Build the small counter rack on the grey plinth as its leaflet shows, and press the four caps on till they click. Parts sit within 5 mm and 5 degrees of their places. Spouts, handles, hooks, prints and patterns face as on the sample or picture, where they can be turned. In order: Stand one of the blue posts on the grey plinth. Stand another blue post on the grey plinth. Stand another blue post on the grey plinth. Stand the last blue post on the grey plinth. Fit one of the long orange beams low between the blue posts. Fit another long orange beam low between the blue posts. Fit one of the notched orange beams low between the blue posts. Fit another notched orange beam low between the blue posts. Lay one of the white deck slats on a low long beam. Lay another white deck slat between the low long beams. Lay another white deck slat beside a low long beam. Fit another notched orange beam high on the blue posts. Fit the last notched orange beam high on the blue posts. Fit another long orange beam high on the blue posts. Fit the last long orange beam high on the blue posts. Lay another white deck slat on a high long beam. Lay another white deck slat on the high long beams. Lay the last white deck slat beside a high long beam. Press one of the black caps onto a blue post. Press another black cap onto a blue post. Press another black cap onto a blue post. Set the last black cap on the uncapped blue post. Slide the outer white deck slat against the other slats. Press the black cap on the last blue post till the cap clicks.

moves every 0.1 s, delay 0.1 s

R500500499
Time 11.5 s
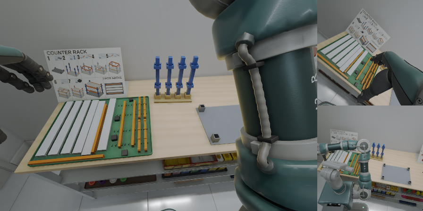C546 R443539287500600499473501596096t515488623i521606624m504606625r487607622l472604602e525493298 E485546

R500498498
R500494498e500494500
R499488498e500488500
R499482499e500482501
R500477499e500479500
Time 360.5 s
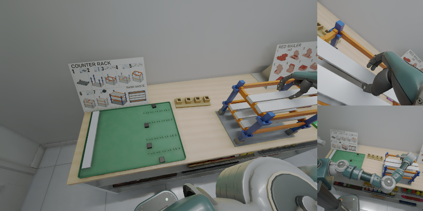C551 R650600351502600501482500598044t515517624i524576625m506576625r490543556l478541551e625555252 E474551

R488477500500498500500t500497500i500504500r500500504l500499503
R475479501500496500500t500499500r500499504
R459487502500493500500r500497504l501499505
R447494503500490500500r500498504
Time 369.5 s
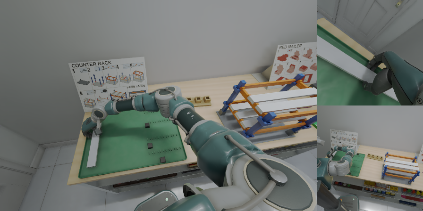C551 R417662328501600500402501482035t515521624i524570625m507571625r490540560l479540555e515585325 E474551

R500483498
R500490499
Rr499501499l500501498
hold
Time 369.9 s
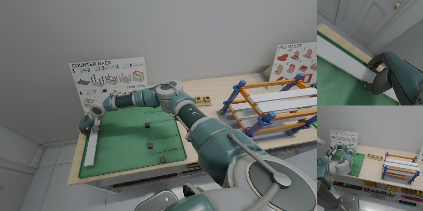C551 R417656328501600500402501482035t515521624i524571625m506571625r490541557l479541552e516581327 E474551

R500500498500499500500
Rr500501499
hold
hold
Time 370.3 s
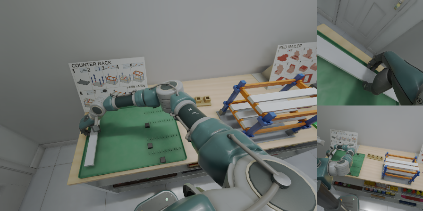C551 R417656328501600500402501481035t515521624i524571625m506571625r490542556l478542551e516581327 E474551

R500492499
R502484499500501500500
R511473500500502500500
R523467501500504499500
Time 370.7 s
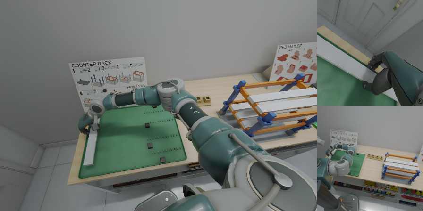C551 R419651328501600500402501483035t515521624i524571625m506571625r490542556l478542551e519578329 E474551

R538467503500507500500e541473516
R549473504500510500500
R556477506500511500500
R556478506500511499500
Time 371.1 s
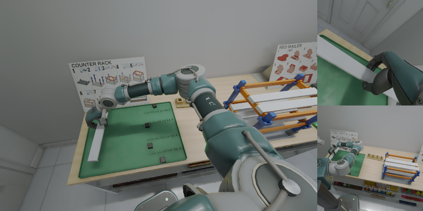C551 R434640330501600500400501493035t515521624i524571625m506571625r490542556l478542551e532570333 E474551

R555478506499510499500t500515497r500501500
R554479505499510499500e555484495
R554479505500510500500e555482491
R554478505500511500500e556485486
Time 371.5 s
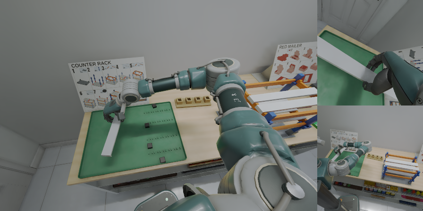C551 R456631333501600500400501508035t514521624i524570625m506571625r490543556l478542551e556564334 E474551

R555478506500511499500e556488481
R555478506500511499500e554488477
R555479506500510499500e552488473
R555479506500510499500e550488469
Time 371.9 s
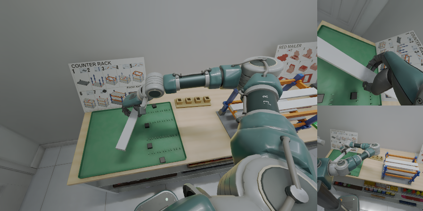C551 R481621337501600500403501526035t514521624i524570625m506571625r490543556l478542551e584557324 E474551

R554478506500511499500
R554478505500511499500
R555478506500510500500
R555478506500510500500
